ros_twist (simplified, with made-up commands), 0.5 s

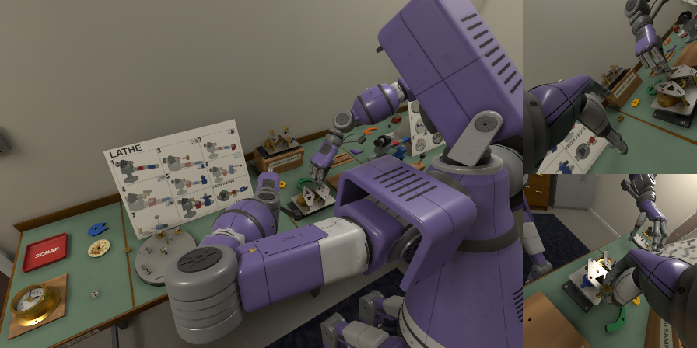R 429 -1 75, -4 6 -100, -30 95 7, 13, tips 14 30 124, 24 59 126, 6 58 125, -10 41 66. L 419 216 120, 42 -19 -89, -74 49 -45, 96, tips 15 12 123, 24 -105 124, 6 -106 125, -10 -40 66. Base. Camera -74 507 713, 66 -34 -67, -46 -89 0

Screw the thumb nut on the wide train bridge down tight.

right_twist: {linear: {x: 0.000, y: 0.000, z: 0.000}, angular: {x: 0.00, y: 0.00, z: 0.00}}
right_gripper: {position: 0.000}
right_thumb: {thumb_x: 0.005, thumb_y: 0.044, thumb_z: -0.015}
right_index: {index_x: -0.003, index_y: -0.019, index_z: -0.008}
right_middle: {middle_x: -0.002, middle_y: -0.019, middle_z: -0.010}
right_ring: {ring_x: 0.000, ring_y: 0.000, ring_z: -0.006}
left_twist: {linear: {x: 0.000, y: 0.000, z: 0.000}, angular: {x: 0.00, y: 0.00, z: 0.00}}
left_gripper: {position: 0.096}
left_thumb: {thumb_x: 0.000, thumb_y: 0.000, thumb_z: 0.000}
left_index: {index_x: 0.000, index_y: 0.000, index_z: 0.000}
left_middle: {middle_x: 0.000, middle_y: 0.000, middle_z: 0.000}
left_ring: {ring_x: 0.000, ring_y: 0.000, ring_z: 0.000}
cmd_vel: {linear: {x: 0.000, y: 0.000}, angular: {z: 0.000}}
